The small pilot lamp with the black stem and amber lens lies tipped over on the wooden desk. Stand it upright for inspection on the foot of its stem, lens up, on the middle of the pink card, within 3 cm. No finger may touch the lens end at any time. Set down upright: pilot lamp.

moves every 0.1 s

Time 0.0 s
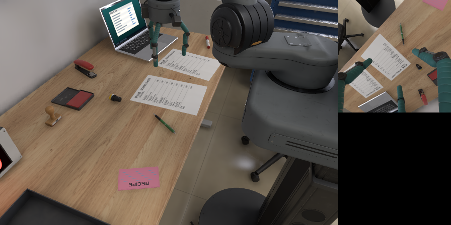C542 R500612446500600500463500407128e521496411

hold
R493501500500501500500
R482501501500503500490
R471504502500509500500
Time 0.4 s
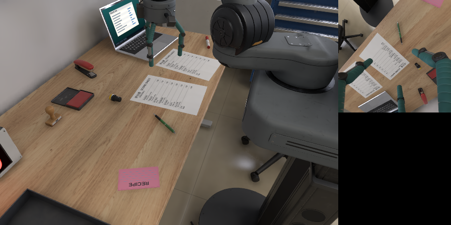C542 R495613446500600500459500409124e519497411

R463507503500517500480
R459511503500524500500
R458514503500529500483
R457517503501531501500
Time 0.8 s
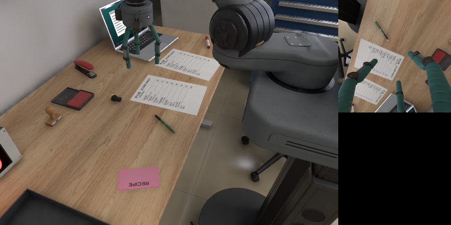C542 R477618447501600499428500431100e508505413

R458519504501532501481
R460522504501532500500
R461525504501532500483
R463528503501532500500
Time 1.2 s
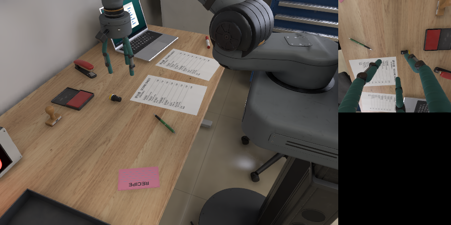C542 R459628449503600499404503474077e495519416

R466529503501532500486
R470531503501532500500
R473533503501531500500
R478534503501528500500
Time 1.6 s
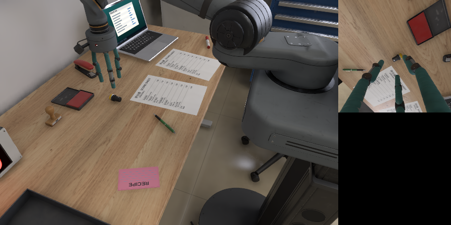C542 R447642449505600498402505521066e486538419

R483535503501522500500
R489531502501513500500
R494525502501506501500
R497515502
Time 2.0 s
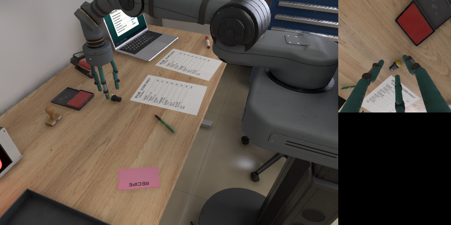C542 R443655450506600498408506538066e482555421

R498506501500500501500
hold
R500500501
R500500501500500500483
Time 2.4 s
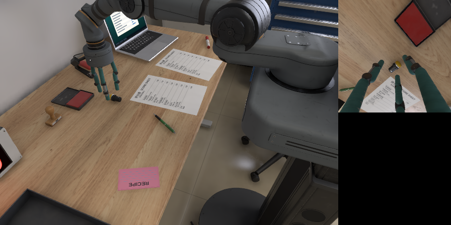C542 R442655450505600498408506538066e482556421

R500501501
R501503502
R502504504500499501500
R502504504
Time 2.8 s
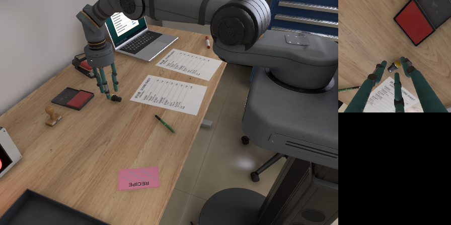C542 R443657451505600498407505537049e483557422

R502504503
R501504503
R501504504
R501504504
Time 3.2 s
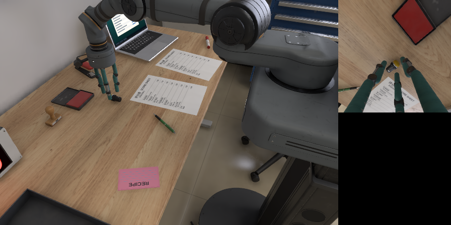C542 R444658453505600498407505537049e483558423

R502504504
R502505504
R501505503500499501500
R500505501
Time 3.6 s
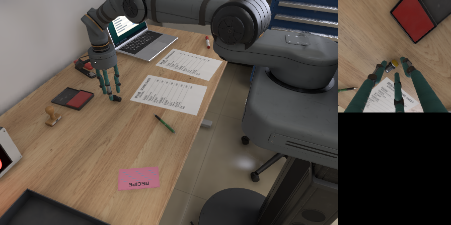C542 R444661454504600498407504537049e484560424

R500505500
R500505500
R500506500
R500506500
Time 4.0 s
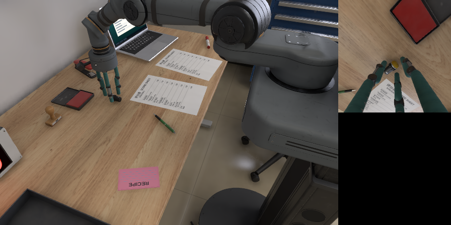C542 R444663454504600498407505536049e484562425

R500505500
R500505500
R500506500
R500506501
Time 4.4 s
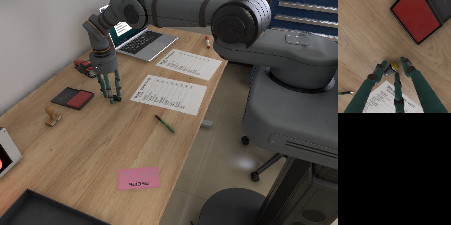C542 R444665454504600498407504536049e484565425

R500506501
R500506500
R500506499
R500500500
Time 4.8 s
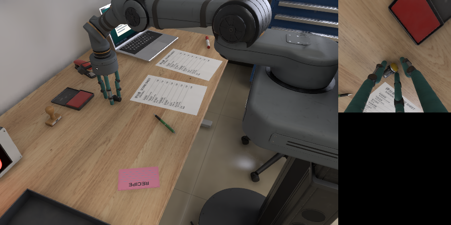C542 R444667454503600498407504537049e485567425

hold
hold
R501500499
hold
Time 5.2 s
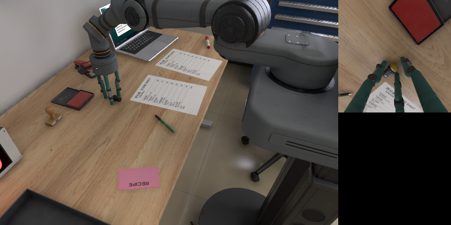C542 R444667454504600498407504537049e484566425

hold
R501500499
R501499498500500499482
hold
hold
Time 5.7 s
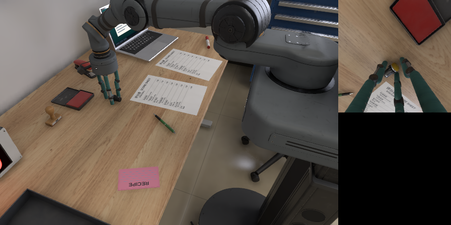C542 R444666454504600498407505536042e484566425

hold
R501500500
hold
hold
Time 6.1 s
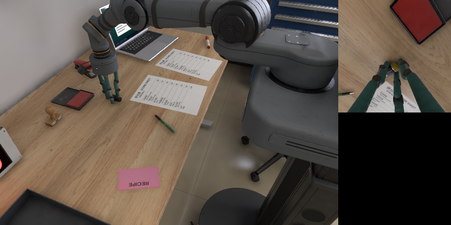C542 R445666454505600498407505537034e484566425

hold
hold
Re500494504
hold
Re501494506
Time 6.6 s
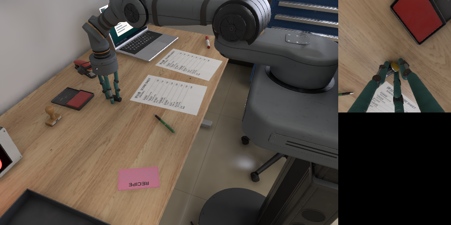C542 R445666454505600498407505537034e484564426

hold
R500497500e502492505
R501489497500500501500e500478504
R502482494501500502500
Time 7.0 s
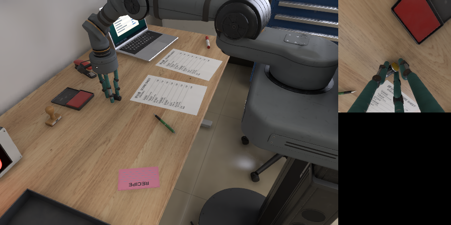C542 R445663453504600499407504537034e484559428

R504479488502501504500
R506480482502502506500
R507482479503503508500
R509484476504504510500e507454488
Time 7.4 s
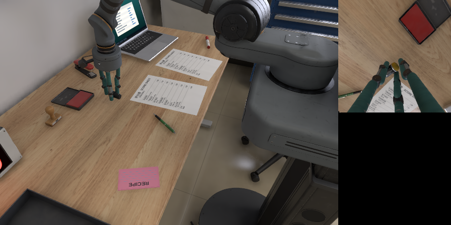C542 R447655445492600504409491540034e485538424

R510486472505504512500e507458484
R513487470506504514500
R513489466507504515500
R514490464508504515500
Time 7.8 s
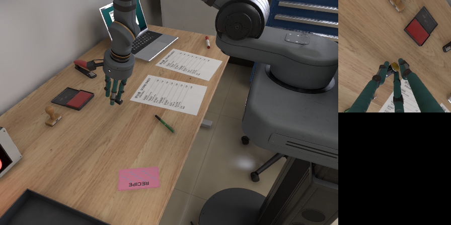C542 R452649431470594515417466544034e487523415

R514492462508504515500
R514493459508504514500
R513494462508504513500
R509497474506503509507
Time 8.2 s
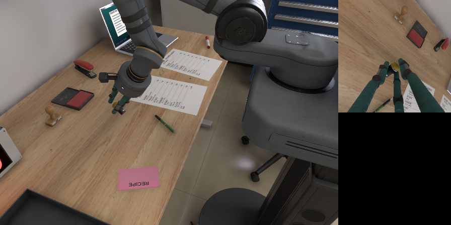C542 R458645415453584528429445543034e480525398

R505500485504501505500
R502502490502501502500e494510478
R502501490502501503500e499508471
R504499490502501503500e503508471
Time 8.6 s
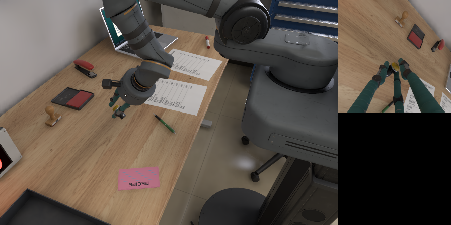C542 R459645410449580532433440543034e477530387

R505499490502501503500e504508473
R504500490503501503500e502509472
R503500490503501503500e503510472
R505500485503501505500e505513462
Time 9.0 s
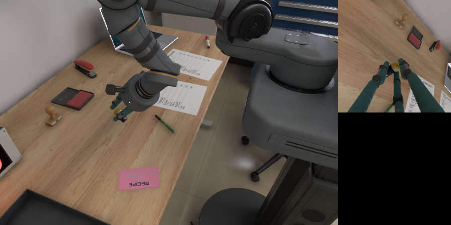C542 R461645406445576536436435541034e478534375

R510499472506503509500e518526426
R514499461510504513500e537536395
R515498456512505515500
R516500456511505515500
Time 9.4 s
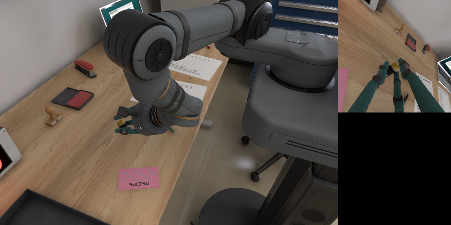C542 R467644389434558548453419534034e492548337

R515503457511505514500
R514505458511505514500
R515507460511505513500
R514508462511504513500e545537464
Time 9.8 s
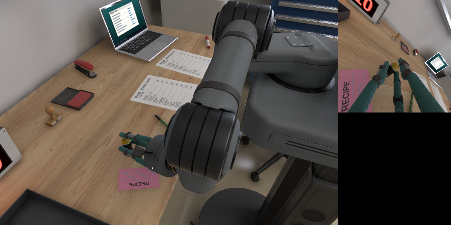C542 R473646371428534561474406521034e515566304

R514511462511503513500e540539473
R514514464510502512500e531544475
R512516467508501509500e524538485
R509518474504500505500e518529495
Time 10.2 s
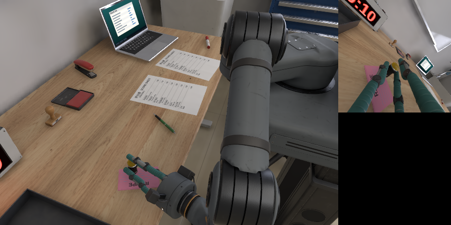C542 R478653356426512566491401508034e530584295

R505519486501499502500e511522500
R502516493
R500508496
hold
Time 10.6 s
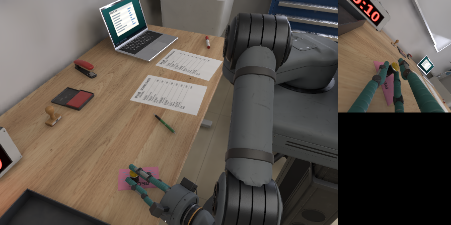C542 R479658353425511566492401507034e534591295

R500500501
hold
hold
hold
R500501500
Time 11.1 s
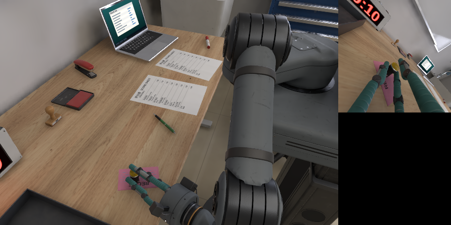C542 R479658353425511566491401507034e533591295

R500503500
R500505500
R500506500
R500506500
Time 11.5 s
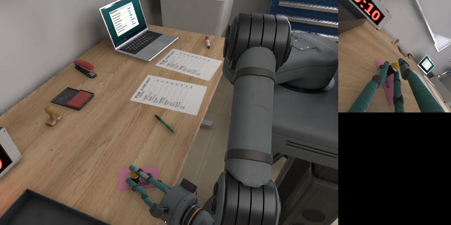C542 R479659353425511566492401507034e534593296

R500500500
hold
hold
hold
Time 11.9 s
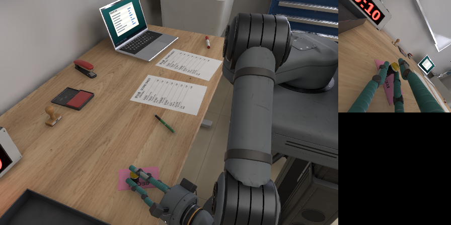C542 R479660353425512566491401508034e533593295

hold
hold
R499500500500500500528
hold
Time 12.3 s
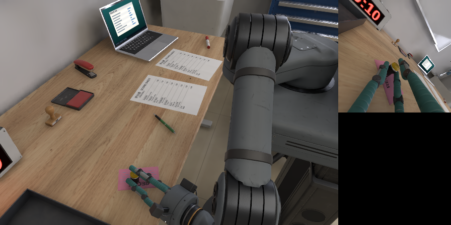C542 R479659353425511566491401507036e533593296

hold
hold
hold
hold
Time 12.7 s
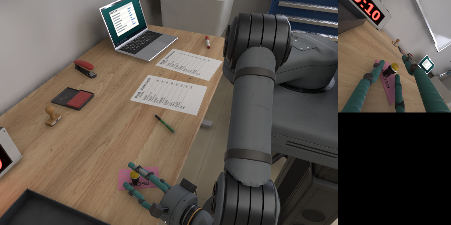C542 R479659353425511566491401507062e533593296

hold
R501500499
R502499498
R505498496
R509497493
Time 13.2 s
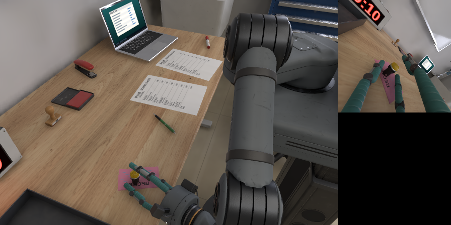C542 R480659352425511566491401507062e535592295

R513490489
R515482486
R515472486
R513464490
